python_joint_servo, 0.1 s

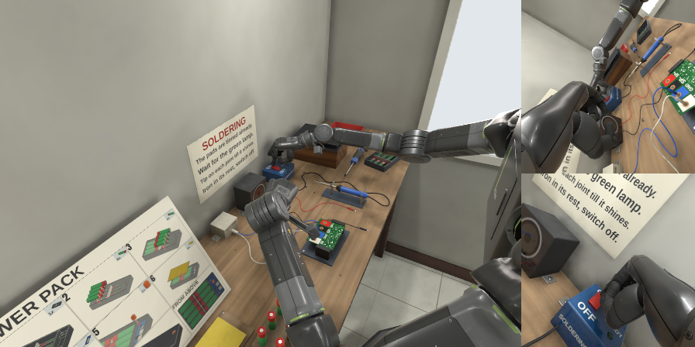R joints 54 26 -38 57 74 -31 -32, 726 -199 876, 44 25 -86, 76 41 50, 0, tips 25 44 80, 17 46 124, 6 44 75, -10 40 66, -22 39 60. L joints 47 36 -36 99 -94 59 125, 523 79 953, 38 -33 -86, -3 93 -37, 6, tips 17 -32 106, 18 -62 108, 6 -43 74, -10 -40 66, -22 -38 59. Torso joints 281. Base. Camera 200 607 1487, 49 -67 -56, -83 -55 -7
right.servo_j([0.948, 0.458, -0.660, 0.994, 1.297, -0.544, -0.566])
right.gripper.move(0.000)
right.move_thumb(0.025, 0.044, 0.080)
right.move_index(0.017, 0.046, 0.124)
right.move_middle(0.006, 0.044, 0.075)
right.move_ring(-0.010, 0.040, 0.066)
right.move_little(-0.022, 0.039, 0.060)
left.servo_j([0.823, 0.623, -0.631, 1.732, -1.636, 1.032, 2.178])
left.gripper.move(0.006)
left.move_thumb(0.017, -0.032, 0.106)
left.move_index(0.018, -0.062, 0.108)
left.move_middle(0.006, -0.043, 0.074)
left.move_ring(-0.010, -0.040, 0.066)
left.move_little(-0.022, -0.038, 0.059)
torso.move(0.281)
base.move(0.000, 0.000, 0.000)

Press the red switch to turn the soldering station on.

right.servo_j([0.938, 0.444, -0.653, 0.963, 1.323, -0.530, -0.614])
right.move_index(0.015, 0.048, 0.124)
left.servo_j([0.823, 0.623, -0.631, 1.730, -1.635, 1.033, 2.177])
left.gripper.move(0.005)
left.move_thumb(0.018, -0.032, 0.106)
left.move_index(0.018, -0.063, 0.108)
left.move_ring(-0.010, -0.041, 0.066)
left.move_little(-0.021, -0.038, 0.059)
